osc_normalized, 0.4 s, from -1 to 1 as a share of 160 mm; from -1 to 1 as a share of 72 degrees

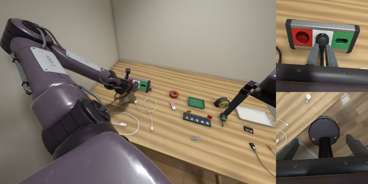R 376 4 361, 0 0 -100, 0 -100 0, 110. L 421 552 74, 65 45 -61, 57 -82 0, 15. Camera 102 69 585, 42 57 -71, 81 -59 0

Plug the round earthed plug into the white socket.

[0.000, 0.000, 0.000, 0.000, 0.000, 0.000, -1.00, 0.041, 0.031, -0.030, 0.000, 0.000, 0.000, 0.72]
